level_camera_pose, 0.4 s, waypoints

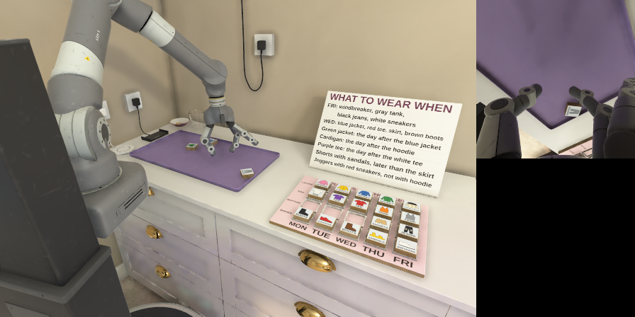R -78 454 991, 4 100 -2, 95 -4 30, 51, tips 0 -38 176, 30 122 159, 0 36 178, -30 125 157. Base. Camera 533, -2 45 89, 100 4 0
R481614498504600498595496530051t500500500i500500500m500500500r500500500 B500500500

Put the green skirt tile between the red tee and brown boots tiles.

R461614521503600502566496575051i500503497r500501500
